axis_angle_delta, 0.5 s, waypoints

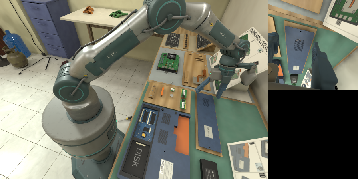R 698 176 871, 11 -22 -97, 98 -16 15, 90. Base. Camera 326 -324 1360, -10 69 -72, 99 16 2

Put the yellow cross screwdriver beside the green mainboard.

position: 0.1 0.9 -0.9; rotation: 0.87 -0.47 0.14 3.9
base: 0.0 0.0 0.0
